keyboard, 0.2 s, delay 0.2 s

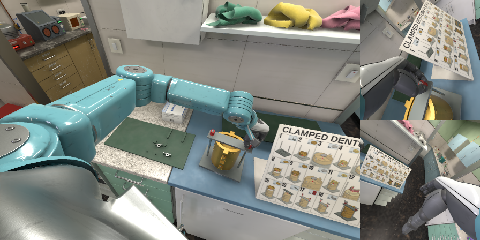R 505 90 -208, 0 100 0, 64 0 77, 96, tips 15 -12 123, 21 106 124, 4 106 125. L 255 457 347, 1 100 -1, -91 0 -42, 7, tips 14 -34 124, 24 -54 125, 6 -58 125. Base. Head 40 44. Camera 638, 0 70 72, 100 0 0

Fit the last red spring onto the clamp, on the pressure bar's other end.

L> r1 s2 x7 thumb 1 1 1
